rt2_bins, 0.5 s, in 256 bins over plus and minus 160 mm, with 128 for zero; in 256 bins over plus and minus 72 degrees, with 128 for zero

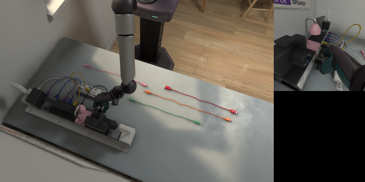R 740 -6 834, 52 -6 -85, 6 -99 11, 6, tips 16 32 124, 15 62 125, 7 45 62, -10 43 56, -22 42 50. Base. Camera 969 316 1797, -39 -17 -90, -37 93 -1

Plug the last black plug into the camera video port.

0 135 133 128 128 126 105 255 129 136 124 130 120 123 128 128 128 128 128 128 128 128 128 128 128 128
